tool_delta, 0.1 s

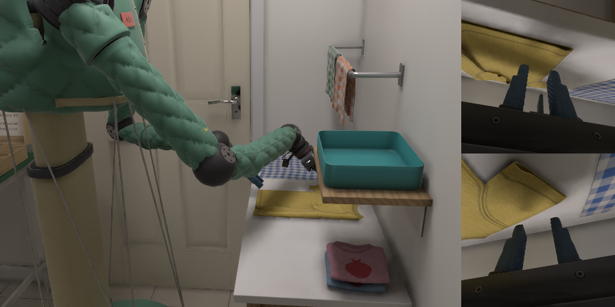R 336 651 1514, 66 74 -8, 11 1 99, 32. L 89 649 1471, 70 70 -8, 11 1 99, 25. Base. Camera 1477, -1 34 94, 100 2 0

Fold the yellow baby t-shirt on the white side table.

R506510509 L506514509 B500500500
